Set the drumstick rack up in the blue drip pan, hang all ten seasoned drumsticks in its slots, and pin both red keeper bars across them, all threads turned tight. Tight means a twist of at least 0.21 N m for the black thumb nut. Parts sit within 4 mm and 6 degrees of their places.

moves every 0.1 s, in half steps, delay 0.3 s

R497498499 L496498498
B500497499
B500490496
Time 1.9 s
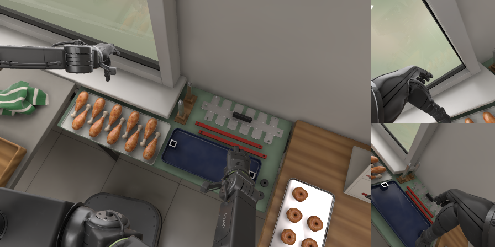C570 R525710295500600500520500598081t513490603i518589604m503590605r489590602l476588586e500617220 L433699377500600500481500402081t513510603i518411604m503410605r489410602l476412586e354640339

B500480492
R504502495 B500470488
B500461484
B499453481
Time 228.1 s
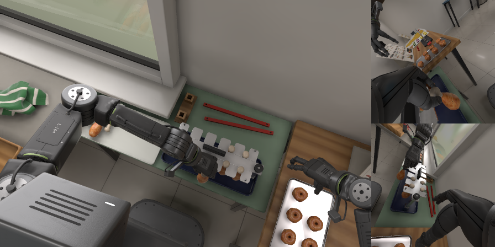C570 R577706286500600500439500579081t513489603i520588605m505590605r491534555l482533550e578651198 L508732295500600500408500538009t512477604i513446605m506463555r492465548l481465544e418681333

L515498539
L516500543
L516500543
L515500539t501492498
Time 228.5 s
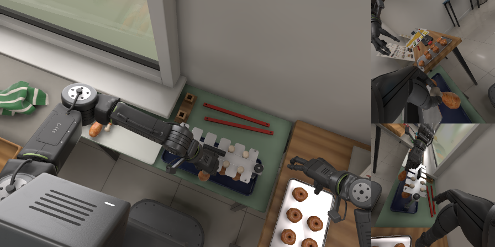C570 R577706286500600500439500579081t513489603i520588605m505590605r491534555l482533550e578651198 L509732297500600500408500538009t512477605i513446605m506463555r492465548l481465544e419681333

L513502534
L508504525
L505502515
L500500506
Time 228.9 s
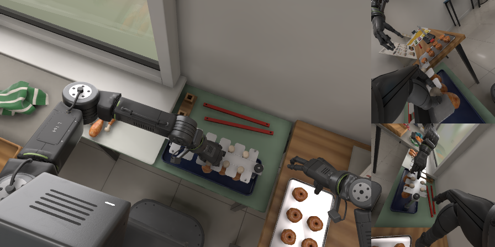C570 R577706286500600500439500579081t513489603i520588605m505590605r491534555l482533550e578651198 L512733304500600500408500538009t512477605i513446605m506463555r492465548l481465544e420679334

hold
hold
hold
hold
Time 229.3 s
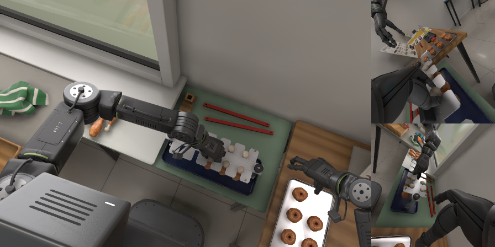C570 R577706286500600500439500579081t513489603i520588605m505590605r491534555l482533550e578651198 L514733308500600500408500538009t513476605i513446605m506463555r492465548l481465544e421679334

L497500499t501494498i501506498
Lt500497499i500503499
Lt500501500i500499500
Li500499500
Lt500502500i500498500
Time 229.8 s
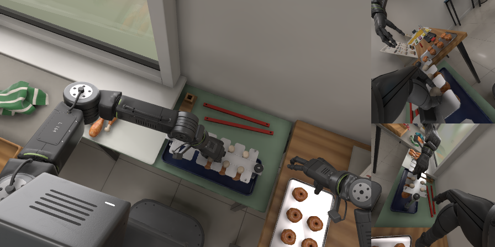C570 R577706286500600500439500579081t513489603i520588605m505590605r491534555l482533550e578651198 L514733308500600500408500538010t513477604i513446605m506463555r492465548l481465544e421679334

Lt500502500i500498500
Lt500505500i500495500
Lt500505500i500495500m500500504r500500502l501502502
Lm500500505r500503504l500501502
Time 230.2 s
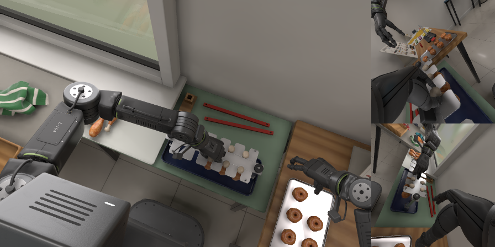C570 R577706286500600500439500579081t513489603i520588605m505590605r491534555l482533550e578651198 L514733308500600500408500538012t512478605i513444605m506463555r492465548l481465544e421679334

Lt500502500i500499500m499500505r500501506l501502503
L497498499t500499500m499500504r499501506
L496472499r499499506l501501502
L492442501
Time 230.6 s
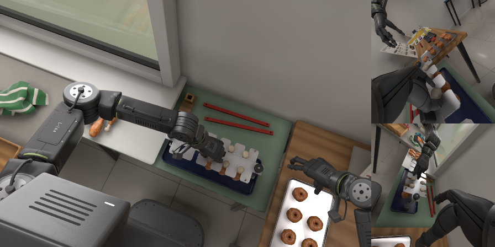C570 R577706286500600500439500579081t513489603i520588605m505590605r491534555l482533550e578651198 L514733308500600500408500538020t512483605i513439605m506463559r492467551l482466546e421679334

L462434513501500502500m500500501r500500501l500500501
L423448528501500504500r500500499l500500501e431460521
L387472540503500508500l500500501e403464518
L370488548503500508500e383468510
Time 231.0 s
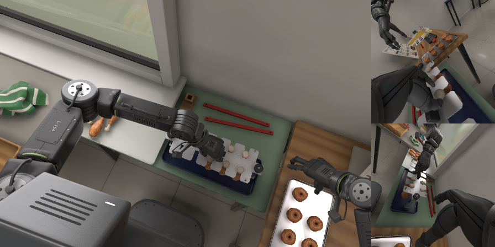C570 R577706286499600500439500579081t513489603i520588605m505590605r491534555l482533550e578651198 L513728308500600500408500538018t513482605i513439605m505464562r491466557l482468548e420677334

L365496549503500509500
L363500550503500509500
L363500550503500509500
L363502550501500510500
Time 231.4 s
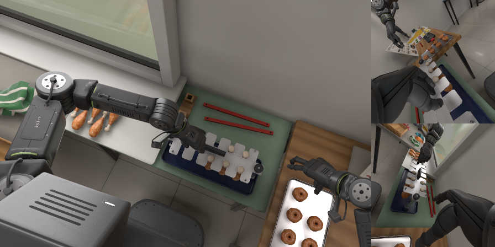C570 R577705286499600500439500579081t513489603i520588605m505590605r491534555l482533550e578651198 L496723315497600502408497538018t513482605i513439605m505464562r491466556l482468549e406671337

L365512549501500510500
L367524551501500510500
L371542549503502508500
L375556548503502508500e417492454
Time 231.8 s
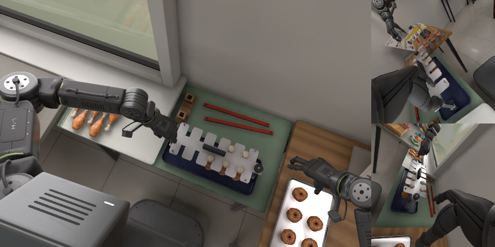C570 R577706286499600500439500579081t513489603i520588605m505590605r491534555l482533550e578650198 L473723323493600504408492538018t513482605i513439605m505464562r491466556l482468549e385667335

L378566545503500508500e431490458
L382572544503500508500
L384574543503500508500
L386574544
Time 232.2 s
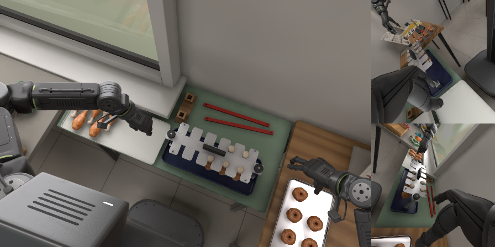C570 R577705286499600500439500579081t513489603i520588605m505590605r491534555l482533550e578651198 L452730332489599505408488538018t513482605i513439605m505464562r491466556l482468549e368665327

L386576544502500506500
L386576544504500505500
L395574539504500505500
L410568534
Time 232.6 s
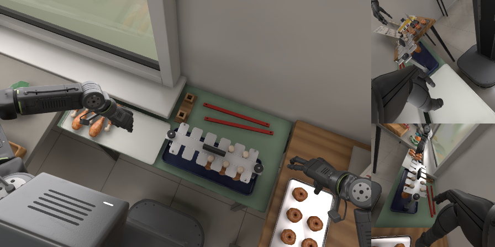C570 R577705286500600500439500579081t513489603i520588605m505590605r491534555l482533550e578651198 L433743339485599506409484538018t513482605i513439605m505464562r491466556l482468549e359665320

L438548523
L466526511
hold
L496500499
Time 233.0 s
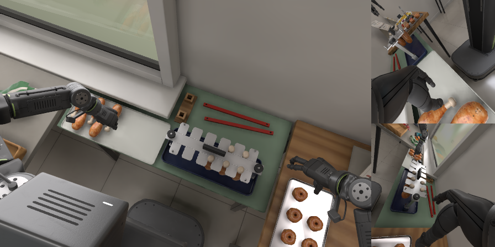C570 R577705286500600500439500579081t513489603i520588605m505590605r491534555l482533550e578651198 L418754345483598507409482538018t513482605i513439605m505464562r491466556l482468549e355667316

hold
hold
hold
hold
hold
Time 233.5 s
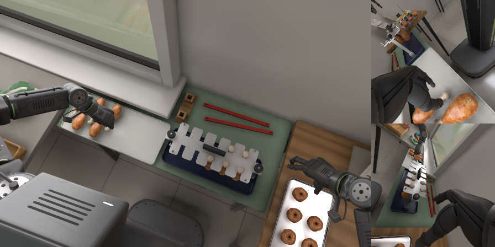C570 R577705286500600500439500579081t513489603i520588605m505590605r491534555l482533550e578651198 L414757347483598507409481538018t513482605i513439605m505464562r491466556l482468549e355667316

L501500497
hold
hold
hold
L500498500
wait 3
L499500498
hold
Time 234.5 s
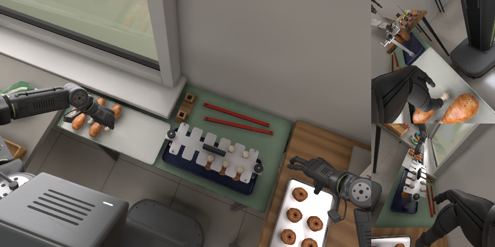C570 R577705286500600500439500579081t513489603i520588605m505590605r491534555l482533550e578651198 L414757347483598507409481538018t513482605i513439605m505464562r491466556l482468549e355668316

L499502498
L499520498
L499538498
L499548498
L501548497
L499542498501500502500
L499534498e518514511
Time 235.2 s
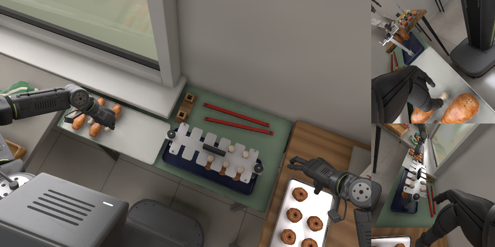C570 R577705286500600500439500579081t513489603i520588605m505590605r491534555l482533550e578651198 L414759347483598507409481538018t513482605i513439605m505464562r491466556l482468549e356669316

L497522499
hold
hold
hold
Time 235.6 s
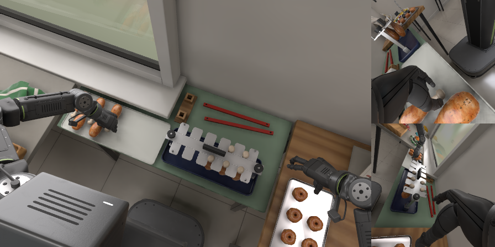C570 R577705286500600500439500579081t513489603i520588605m505590605r491534555l482533550e578651198 L414767347482598507409481538018t513482605i513439605m505464562r491466556l482468549e359673318

hold
Lt500497500i500502500
Lt500495500i500505500
Lt500495500
Lt500495500i500505500
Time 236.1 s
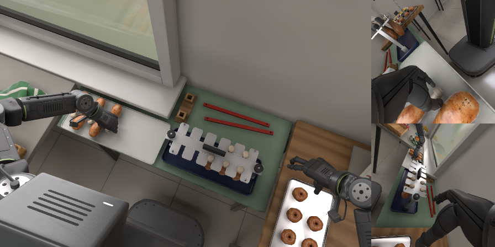C570 R577705286500600500439500579081t513489603i520588605m505590605r491534555l482533550e579651198 L414769347482598507409481538018t512482605i513439605m505464562r491466556l482468549e360673318

Lt500496500i500505500
Lt500500499i500501500
Lt501496499i501504499r500500498
Lt501492498i501507498m500500497l500499498
Lr500500497l501500498
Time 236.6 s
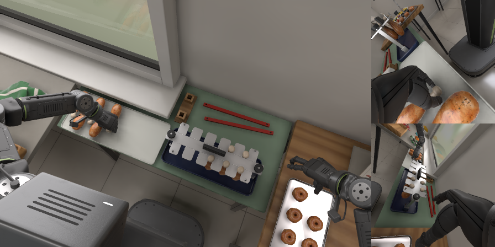C570 R577705286500600500439500579081t513489603i520588605m505590605r491534555l482533550e579651198 L414769347482598507409481538011t513477605i513443605m505464562r491466556l482468549e360673318

Ll501500498
Li501507498m500500497r500500498l501500498
Lr500500498
Lt500493498m500500497r500500498l500500498
hold
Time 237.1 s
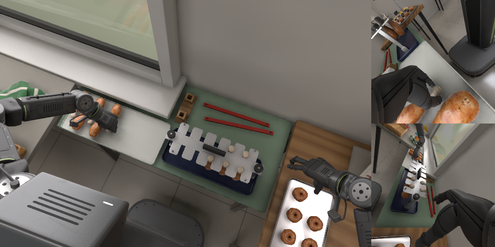C570 R577705286500600500439500579081t513489603i520588605m505590605r491534555l482533550e578651198 L414769347482598507409481538010t513476604i513445605m505464559r491466554l482467548e360673318

Lm500500498r500500498l500499499
hold
hold
L498472501496500487500
L499444503492500477500m500499499r500499499l500499499
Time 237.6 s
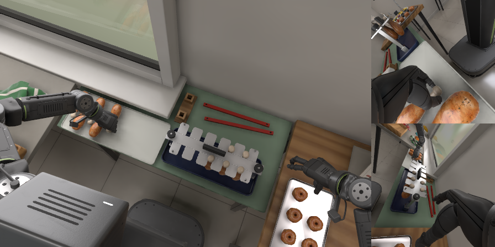C570 R577705286500600500439500579081t513489603i520588605m505590605r491534555l482533550e578651198 L414769347482598507409481538009t513476604i513445605m505463555r492467551l482467545e360673318

L501414515488500470500
L508400529489500472500
L516392547491500480500
L528394558r500499499
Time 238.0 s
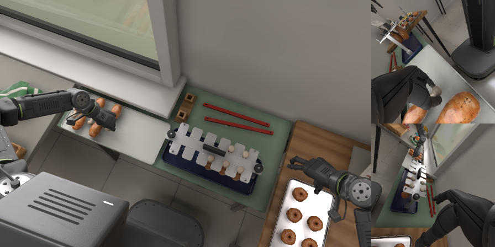C570 R577706287500600500439500579081t513489603i520588605m505590605r491534555l482533550e578651198 L414764347489599505408488538010t513476604i513445605m505463554r492466550l482466544e358672317

L544398555
L564408540
L589426508e530484532
L611444480e537488536
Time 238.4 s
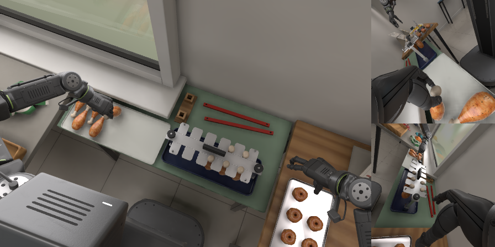C570 R577705286500600500439500579081t513489603i520588605m505590605r491534555l482533550e579651198 L418746355500600500408500538009t512476604i513445605m505463554r492465549l482465544e356667316

L626460460t501495499i500505499
L632466454t501496499i500503499m500500501l500500501
L635472463t501495499i500505499r500500501
L639476475t501494499i501506499
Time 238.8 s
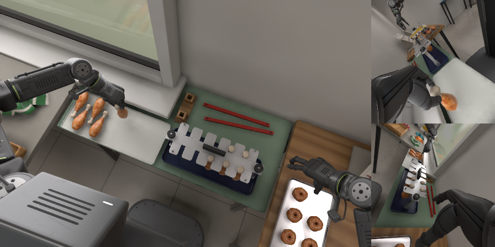C570 R577705286500600500439500579081t513489603i520588605m505590605r491534555l482533550e578651198 L430736357500600500408500538009t512475604i513446605m505463554r492465548l482465544e360665321

L640482489t501493499i501507499
L643488499r500500499e613514549
L642494503l500500499e622512544
L644496501t500493498i501508498e626508536
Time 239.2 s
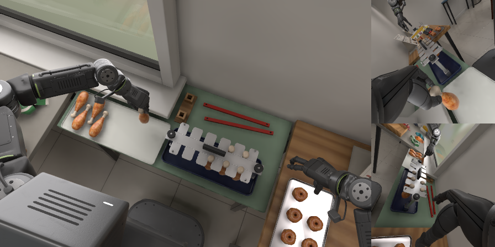C570 R577705286500600500439500579081t513489603i520588605m505590605r491534555l482533550e578651198 L456730351499600500408500538010t513476604i513445605m505463555r492465549l482465545e370666328

L640500489e625510526
L639504475e623510516
L633506458e618512507
L631508444e616510499
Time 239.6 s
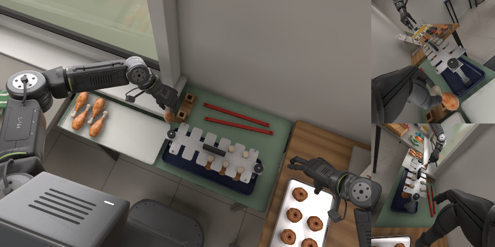C570 R577706286500600500439500579081t513489603i520588605m505590605r491534555l482533550e578651198 L477730351499600499408500539009t513476605i513445605m505463555r492465548l481465544e390668336

L627508439e615510491
L625508437e614510483
L615506440e611508478
L599506448
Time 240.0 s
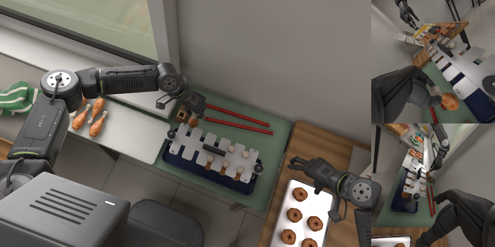C570 R577706286500600500439500579081t513489603i520588605m505590605r491534555l482533550e578651198 L503731344499600499408500539009t513476604i513445605m505463555r492465548l481465544e410670338

L564502466
hold
hold
hold
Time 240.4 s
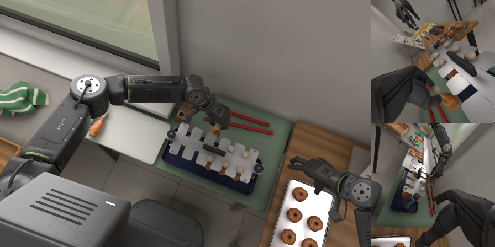C570 R577706286500600500439500579081t513489603i520588605m505590605r491534555l482533550e578651198 L522732335499600499408500539009t513476604i513445605m505463555r492465548l481465544e428671335

hold
hold
hold
hold
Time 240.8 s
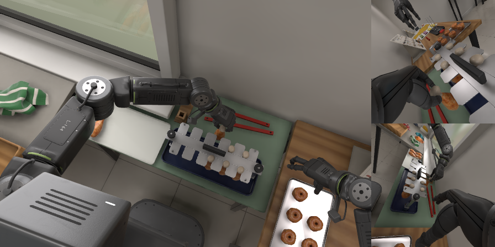C570 R577705286500600500439500579081t513489603i520588605m505590605r491534555l482533550e578651198 L524732334500600500408500538009t513476604i513445605m505463555r492465548l481465544e432672334

hold
L495498497
hold
hold
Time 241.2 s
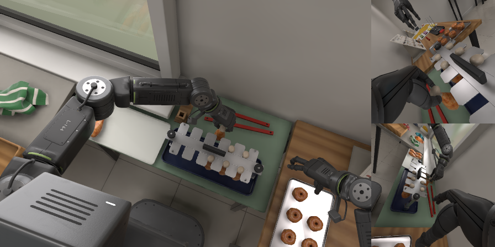C570 R577706286499600500439500579081t513489603i520588605m505590605r491534555l482533550e578651198 L524732334500600500408500538009t513476604i513445605m505463555r492465548l481465544e432672334

hold
hold
hold
hold
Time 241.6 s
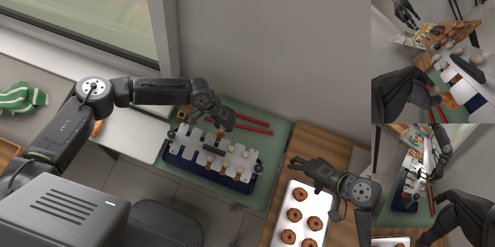C570 R577706286500600500439500579081t513489603i520588605m505590605r491534555l482533550e578651198 L524732334500600500408500538009t513476604i513445605m505463555r492465548l481465544e432672334

hold
hold
hold
L489500480
